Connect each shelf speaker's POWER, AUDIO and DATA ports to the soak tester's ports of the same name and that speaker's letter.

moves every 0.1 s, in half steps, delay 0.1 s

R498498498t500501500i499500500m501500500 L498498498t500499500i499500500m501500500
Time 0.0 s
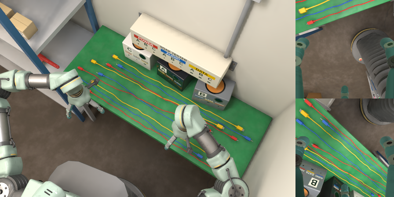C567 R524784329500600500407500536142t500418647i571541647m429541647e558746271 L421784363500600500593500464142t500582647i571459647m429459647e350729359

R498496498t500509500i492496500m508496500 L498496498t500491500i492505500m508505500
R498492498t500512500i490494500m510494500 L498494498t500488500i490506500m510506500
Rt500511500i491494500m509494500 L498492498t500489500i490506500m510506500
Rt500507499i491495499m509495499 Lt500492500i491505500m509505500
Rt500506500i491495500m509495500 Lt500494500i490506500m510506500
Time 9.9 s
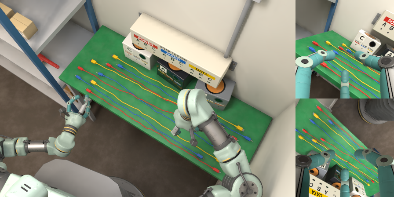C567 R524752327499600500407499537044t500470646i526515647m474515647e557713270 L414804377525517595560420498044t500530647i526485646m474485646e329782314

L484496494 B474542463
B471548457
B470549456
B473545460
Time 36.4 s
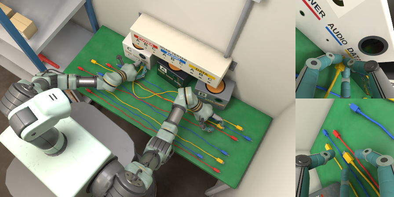C567 R569829354566567466440574531044t500470646i526515647m474515647e498779311 L481827434563547562532412534006t500504644i514494645m487495644e378777387

hold
hold
hold
Lt500494497i476510484m522507487
L508496505t500492495i473512481m525509484
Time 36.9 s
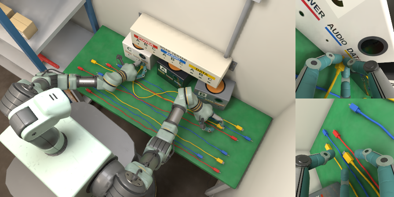C567 R569829353566567466440574531044t500470646i526515647m474515647e498779311 L481827434563547562532412534006t500504644i514494645m487495644e378777387

L509496507502500500500
L509494507
L509494507502498500500
L509492507
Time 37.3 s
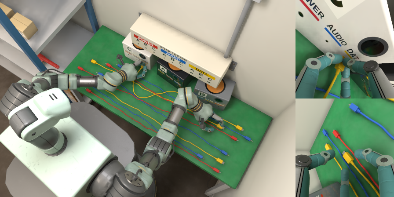C567 R569829353566567466440574531044t500470646i526515647m474515647e498779311 L481827434562547563533412534005t500504644i514494645m487495644e379777387

L509492509t500493496
L509492511
L511494511
L509496511
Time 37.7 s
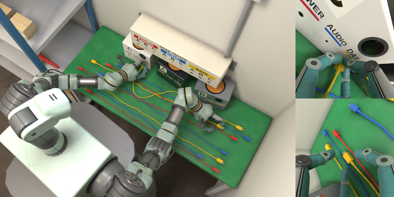C567 R569829353566567466440574531044t500470646i526515647m474515647e498779311 L481827434562547563533412534005t500503644i513494645m487495644e379777387

L509498511t500493497m526508484
L509496511
Lt500486491i477512486m522511486
L509494511
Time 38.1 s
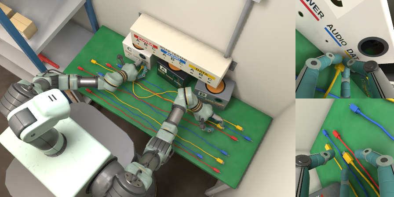C567 R569829353566567466440574531044t500470646i526515647m474515647e499779311 L481827434562547563532412534005t500503644i513494645m487495644e379777387

hold
hold
Lt500489493i477512485m523510486
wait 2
R508510501502504504500t500504500i495497500m505497500
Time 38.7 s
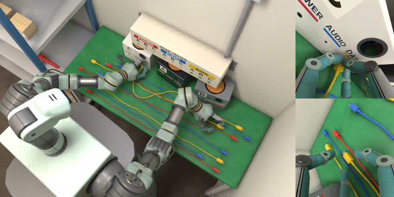C567 R569829353566567466440574531044t500470646i526515647m474515647e499779311 L481827435562547563532412534004t500502643i513493645m487496644e379777387

R516520502505508511500 Lm523509486
R524528502507510515500t500504500i495497500m505497500
R526526502509510515500t500504500i495497500m505497500
R520522500t500504500
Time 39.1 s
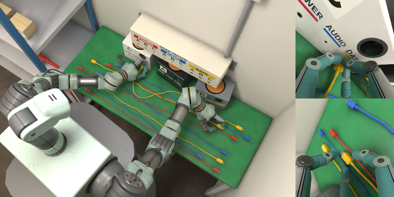C567 R572833354560572465437569536032t500475646i520512647m480512647e503775315 L481827435562547563533412534004t500501643i513493645m487496644e379777387

R516516498503504506500t500504501 Lt500490494i477513485m524508486
R510510499t500503499i495497498m505497498
R506506499t500507497i491496496m510494496
R504504500t500501500i502502501m499500500
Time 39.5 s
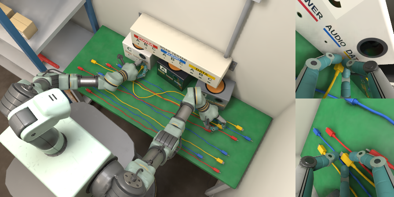C567 R574836354557574465436567538019t500481645i515508645m485508645e506773316 L481827435562547563532412534004t500502643i514493645m487495644e379777387

R504502502
R504504502i504504502m496503502
R502508500i503503501 Li476513484m525507485
Ri503504501m496503501
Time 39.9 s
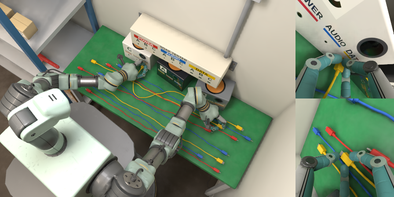C567 R575836355558574465436567538022t500480647i517508646m485508645e507772317 L481827435562547563532412534004t500501643i514493645m487495644e379777387

Rm495504502
Rm494504502
Ri502505502m493505503
Ri502506502
Rm492506503 Lt500491495
Ri503507503m492506504
R500508498502498500500t500505500i498502502m499501503 L507496507t500494497i483509491m517506491
R500512498i497500501m501500502 L502496500t500499499i496502498m504501498
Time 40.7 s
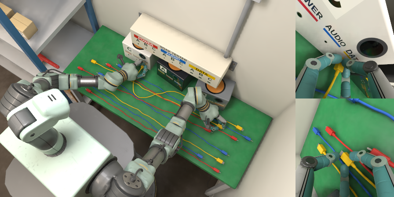C567 R575836355558574465436567538022t500480647i518509646m485508645e507772317 L481827435562547563532412534004t500501643i514493645m487495644e380777387

R500516496t500505500i495499500m503499501 L498496496t500501500i501500500m499500500
R502516496502498500500t500505500i494500500m504499500 L497496494t500502500i502499500m498499500
Rt500505500i498504500m504500501 L495494491t500503500i503499500m498498500
Rt500505500m505501501 L491490485t500508500i504497500m496497500
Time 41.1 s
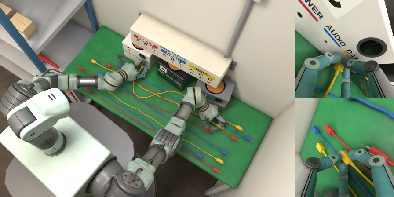C567 R574837355558574466436567538015t500486647i519504647m487504646e506772317 L481827435562547563532412534008t500503643i515492645m485495645e379777387

Rt500505500m505501501 L486486481t500521503i512492501m487490501
R505512488t500500499m506500500 L480482476t500522503m487490501
Rt500502499i494505500m504501499 L476480474t500516502i506496501m492493501
Rt500506497i490502498m507498496 L475476471t500508501m499498501
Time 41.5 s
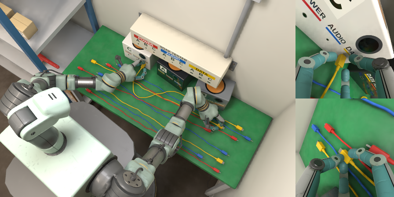C567 R574837356558574467436567537011t500489647i520504646m491503647e506772317 L478825432562547563532411534041t500525646i526485646m473485646e375777386

R505508490t500508497i488501497m510497495 L475476469
R505502490t500509496i487500496m511496494 L477476470
R505492490t500506497i489501497m509498495 L478476474
R505480490t500506497i488500497m509496495 L482480478
